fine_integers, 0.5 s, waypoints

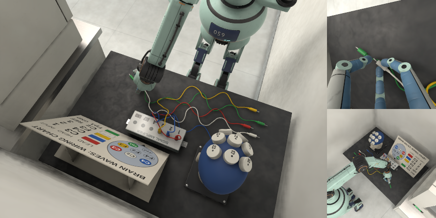R 478 -255 21, -20 -36 -91, 46 79 -41, 21, tips 0 -33 147, 11 1 145, -11 1 145. Base. Camera 897 37 839, -39 -17 -91, -39 92 -1
47779,-25546,2073,-7790,-28741,6146,2055,0,-3343,14667,1062,114,14520,-1069,66,14521,0,0,0

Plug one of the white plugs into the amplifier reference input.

47765,-25454,1498,-7785,-28745,6149,549,0,-3360,14670,-546,-97,13715,612,-68,13650,-8,-12,0
